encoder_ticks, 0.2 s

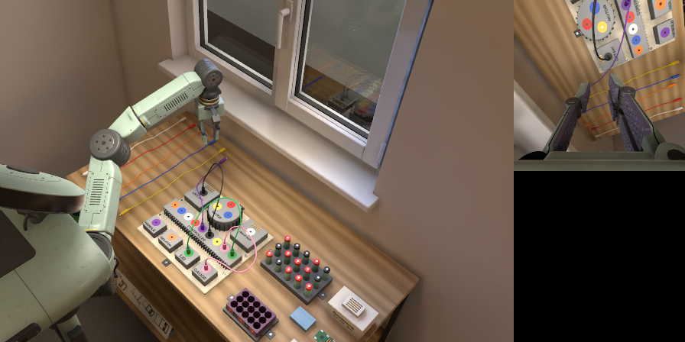R joints -50 113 78 61 74 112 99, 789 169 1078, -1 0 -100, -90 43 1, 28. Torso joints 617. Base. Camera -11 -764 2170, 52 47 -71, 70 -71 4
1478,3338,2935,2741,2890,3318,3176,28,617,0,0,2048

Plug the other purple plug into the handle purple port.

1477,3339,2934,2742,2890,3318,3175,28,617,36,33,2048
